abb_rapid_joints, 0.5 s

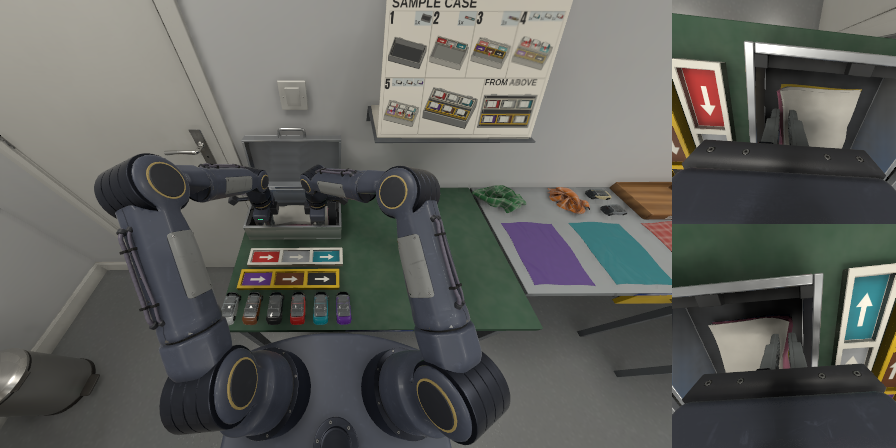R joints -22 68 11 62 -33 62 -45, 560 62 44, 3 0 -100, -100 -1 -3, 12. L joints 5 47 3 82 -29 51 -75, 559 243 44, 3 0 -100, 100 1 3, 12. Torso joints 499. Base. Head 0 52. Camera 49 1 705, 61 0 -79, 0 -100 0
T_ROB_R: MoveAbsJ [-21.9,68.3,10.9,62.1,-33.0,62.4,-45.3], vmax, fine, tool0;
T_ROB_R: g_MoveTo 12.1;
T_ROB_L: MoveAbsJ [5.4,47.2,2.7,82.1,-28.9,50.9,-75.2], vmax, fine, tool0;
T_ROB_L: g_MoveTo 12.0;
Set_torso [498.9];
Set_base [0.0,0.0,0.0];
Set_head [0.1,52.1];

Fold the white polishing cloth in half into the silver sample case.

T_ROB_R: MoveAbsJ [-23.3,63.0,11.7,62.7,-32.1,66.1,-45.5], vmax, fine, tool0;
T_ROB_R: g_MoveTo 21.1;
T_ROB_L: MoveAbsJ [4.0,41.3,3.8,82.5,-28.0,55.5,-75.7], vmax, fine, tool0;
T_ROB_L: g_MoveTo 21.2;
Set_base [0.0,0.1,0.0];
